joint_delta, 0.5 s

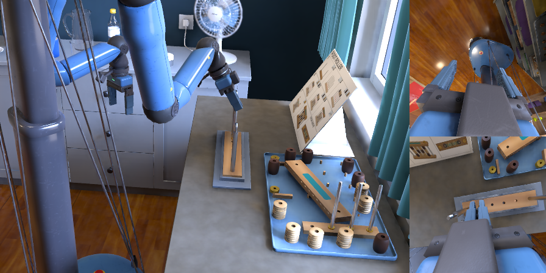R joints -28 11 100 -28 -99 61, 530 -93 169, 38 -33 -86, -65 -76 0, 9. L joints 6 -29 132 0 -103 0, 256 233 106, 0 0 -100, 10 -100 0, 94. Torso joints 785. Base. Camera -476 -1188 832, 55 69 -47, 80 -60 4

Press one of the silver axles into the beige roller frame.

R498493504497502503491 B500500500
